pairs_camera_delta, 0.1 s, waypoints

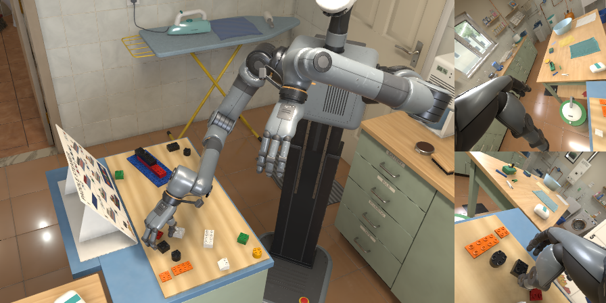R -214 286 1446, -4 79 62, -73 40 -55, 52, tips 17 12 123, 27 81 125, 6 81 124, -13 40 67. L 107 8 1057, -5 79 62, 35 -56 75, 96, tips 17 13 122, 29 -106 123, 6 -107 125, -18 -107 121. Camera 1191, 5 -79 -62

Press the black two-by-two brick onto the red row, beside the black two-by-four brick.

R: position x=+0 y=+2 z=+1 rotation rx=-0.5 ry=-0.6 rz=+0.3 grip=+1 thumb thumb_x=-1 thumb_y=+0 thumb_z=+0 index index_x=+0 index_y=+0 index_z=+0 middle middle_x=+0 middle_y=+1 middle_z=+0 ring ring_x=+0 ring_y=+0 ring_z=+0 | L: position x=+0 y=+0 z=+0
